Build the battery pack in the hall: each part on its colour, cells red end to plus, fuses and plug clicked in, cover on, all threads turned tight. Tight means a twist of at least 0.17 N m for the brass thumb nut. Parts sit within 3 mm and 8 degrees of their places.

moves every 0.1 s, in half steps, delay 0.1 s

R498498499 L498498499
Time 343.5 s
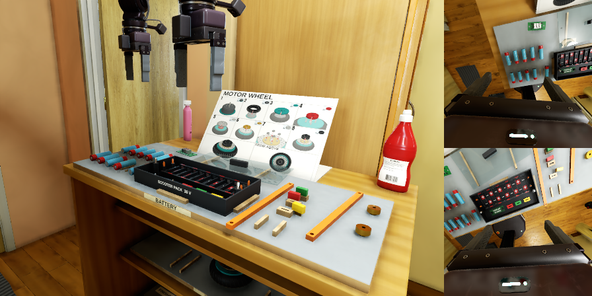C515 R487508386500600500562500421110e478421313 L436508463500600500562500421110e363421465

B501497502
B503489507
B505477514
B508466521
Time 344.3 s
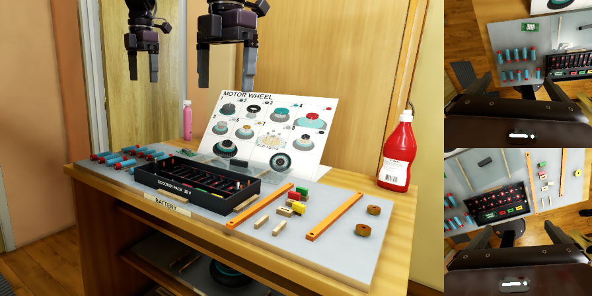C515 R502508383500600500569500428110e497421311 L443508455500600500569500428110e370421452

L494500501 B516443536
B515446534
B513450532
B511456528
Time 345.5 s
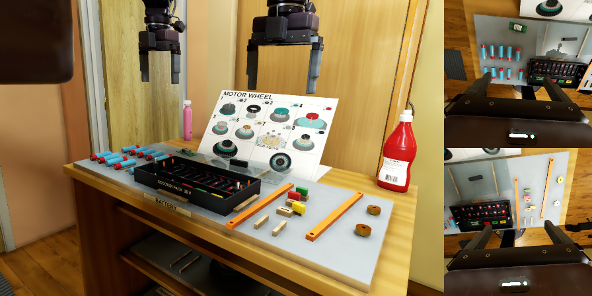C515 R527508384500600499581500441110e539420312 L456508445500600500581500441110e386421427

hold
hold
hold
hold
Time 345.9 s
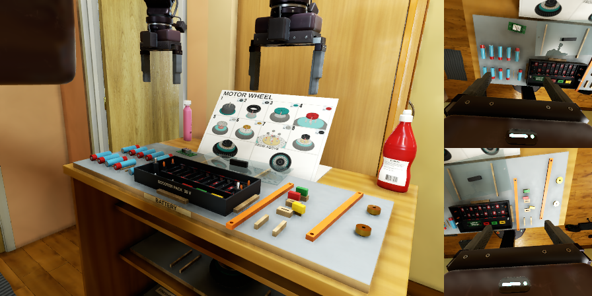C515 R528508384500600500581500441110e539421312 L458508444500600500581500441110e386421427

hold
R499506499e498508507 L497506497e508508500
R500520497e498522507 L500520497e508524500
R500534497e498538507 L500534497e507538502
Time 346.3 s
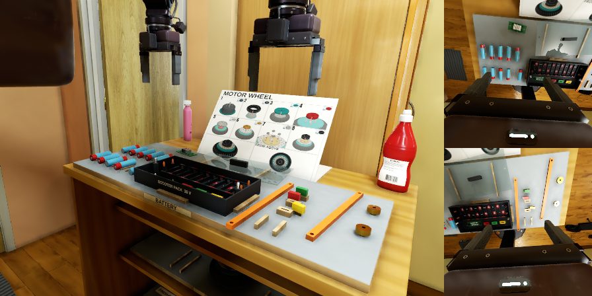C515 R528509384500600500581500441110e539421312 L457510444500600500581500441110e386422427

R499538499e500542506 L499538499e506542500
R499532499e500536506 L499532499e506536500
R497518497e500520506 L499518499e506522500
L497504497
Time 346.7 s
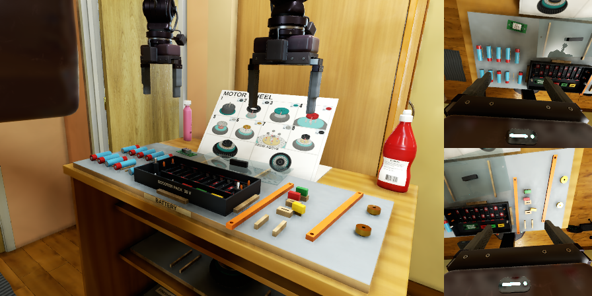C515 R528517384500600499581500441110e539429312 L457517445500600500581500441110e386430427

hold
hold
L499500499
R500500500500500500460 L499500499500500500460
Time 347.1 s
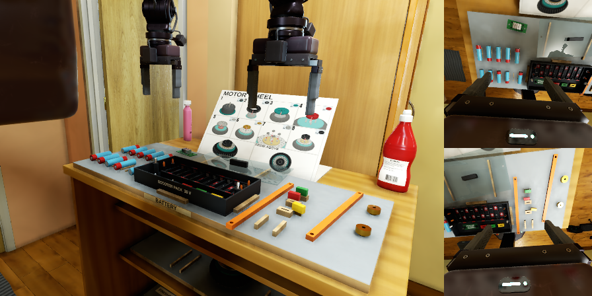C515 R528517384500600500581500441110e539430312 L457517444500600500581500441110e386430427

R513506488500500500460 L486514491500500500460
R534516469500500500460 L467538481500500500460
R553524454 L452558471
R563530448500500500460 L444568465500500500460
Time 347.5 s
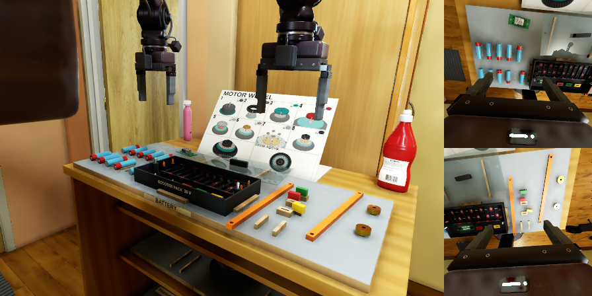C515 R533520380500600499581500441099e540431309 L453523442500600500581500441098e383432428

R568532444501500499460e516520455 L441574465500500500460e458532511
R569532442501500499463e513520455 L439576466500500500460e456544511
R569532442e512522459 L443578468500500500470e458556514
R569532445 L450584472e468566516
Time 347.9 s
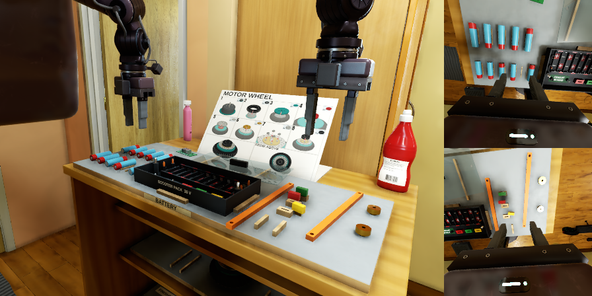C515 R548527368500600500581500441042e544436297 L440540435500600500581500441040e372441430

R562528452 L467580481e481562515
R549524461 L482568489e495556513
R528514474e506520489 L493544495e502538509
R510504488
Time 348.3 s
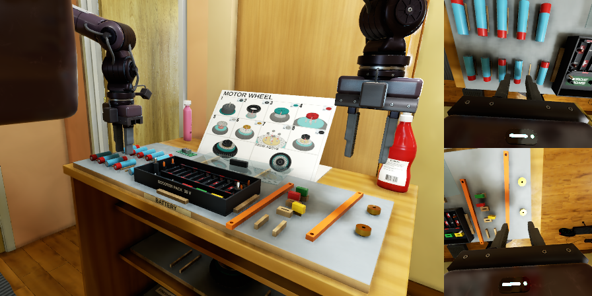C515 R561533358500600500581501441040e546441289 L434556431499600500581500441032e367454433

L497500500
hold
R496498498
hold
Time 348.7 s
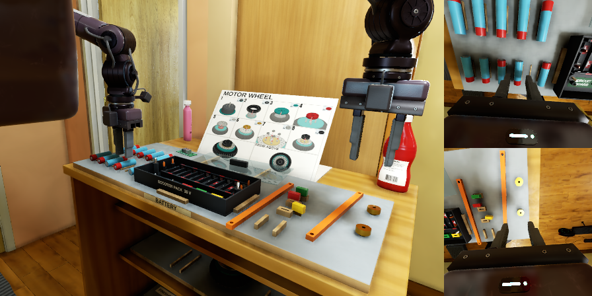C515 R562534358500600500581500441040e547443288 L434557431500600500581500441032e367456433

hold
R496498498
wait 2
L497500497
L497514497
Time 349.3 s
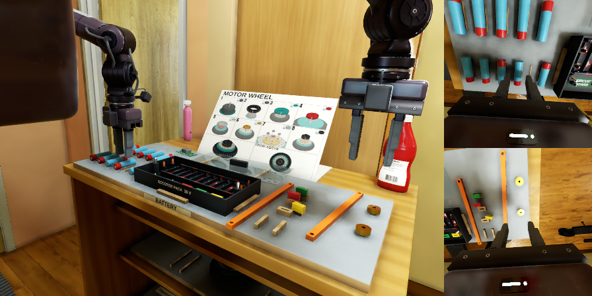C515 R561534358500600500581500441040e547442288 L434557431500600500581500441032e367456433

L499528499e503522506
L499530499501498499500e504526504
L497526500e506524503
L499514499
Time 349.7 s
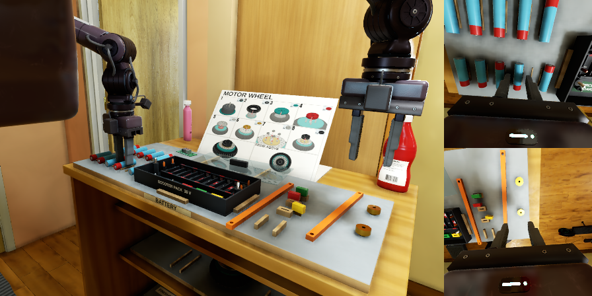C515 R561534358500600500581500441040e547443288 L434563431500600500581500442032e368460434

hold
L499498499
L499498499499500499469
hold
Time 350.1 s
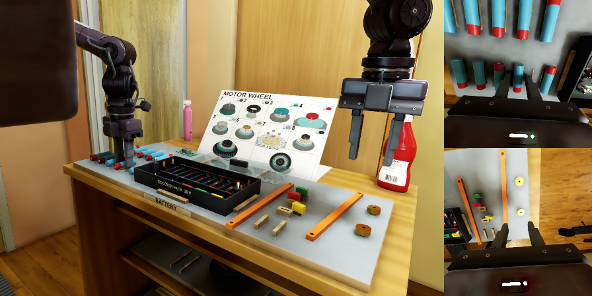C515 R561533358500600500581500441040e546443288 L434564431500600500581500442032e368461434

hold
hold
hold
hold
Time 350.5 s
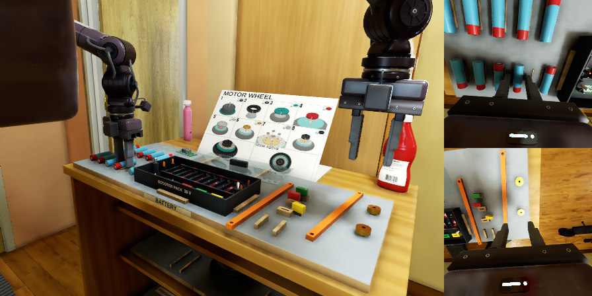C515 R561534358500600500581500441040e546443288 L434564431501600500581499442023e367461434

hold
hold
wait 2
L499466499
L502432496
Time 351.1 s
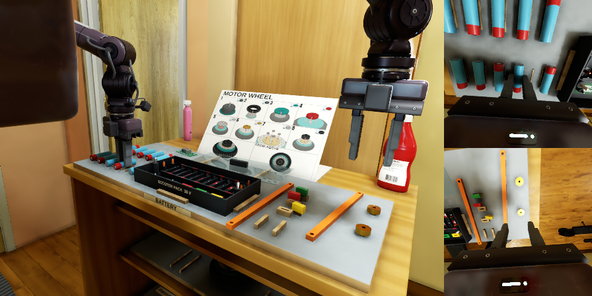C515 R561534358500600500581500441040e546443288 L434563431500600500581499442017e367461434

L520418487
L542422475499500499500
L567444463496500496500e558472507
L583472454495500494500e576480509
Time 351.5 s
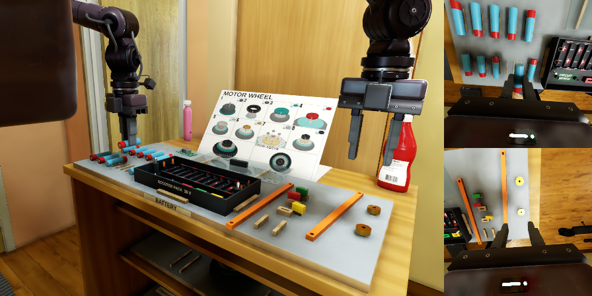C515 R561533358500600500581500441040e546443288 L441547428502600499581498442017e368456434

L590490450495502494500
L590496450496500493500
L590498450496500493500
L590498450496500493500e585504495
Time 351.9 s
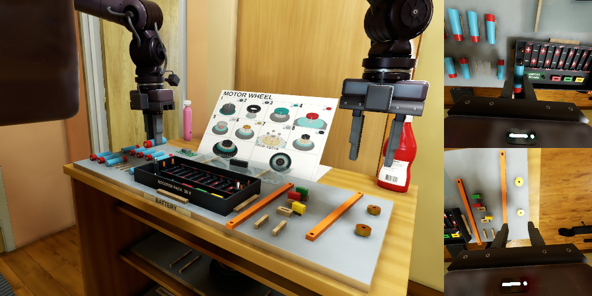C515 R561534358500600500581500441040e547442288 L461544417506600496581493442017e385453435

L589498452496500493500e587504488
L589496452496500493500e581506485
L589498452496500493500e582508480
L589498452496500493500
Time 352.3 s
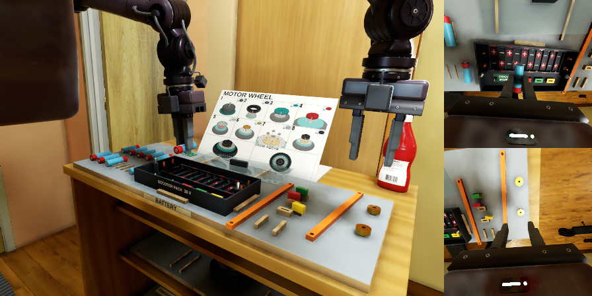C515 R561534358500600500581500441040e547442288 L481544406510599493580487442017e404454433

L589498452496500493500
L587502453496500493500
L580522457496500493500
L567544463496500493500
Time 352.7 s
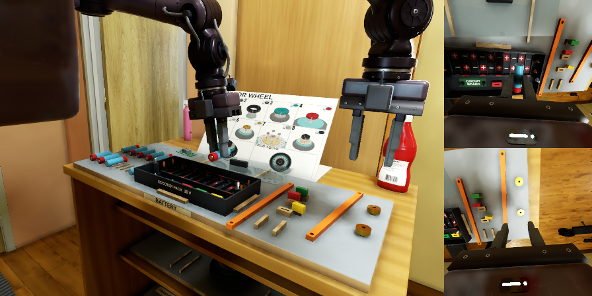C515 R561534358500600500581500441040e547442288 L502545396515598489580482442017e421457427

L539556478
L512556492
L499534499
hold
